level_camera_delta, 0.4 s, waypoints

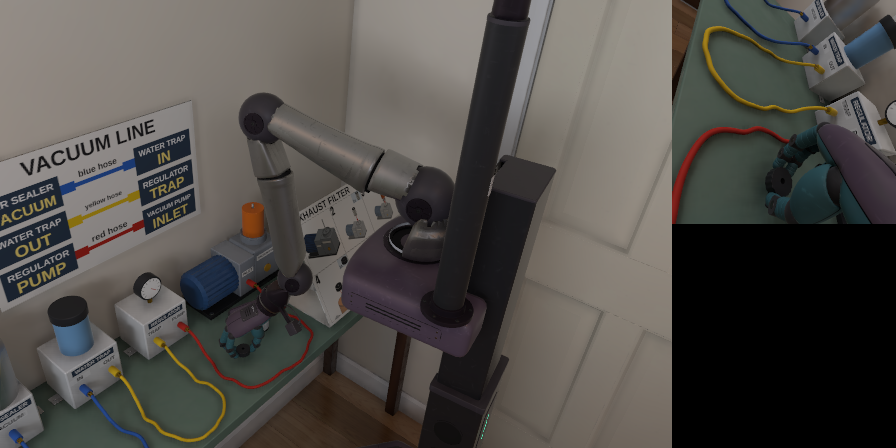R -159 985 966, -7 98 17, -94 -1 -33, 24, tips 16 26 124, 24 65 125, 6 65 125, -10 43 56, -22 42 51. Base. Camera 1015, 3 54 84, 100 -6 0

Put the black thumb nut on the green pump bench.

R500510502498500499485t501508499i500495499m500498500r500500500l500500500 B500500500
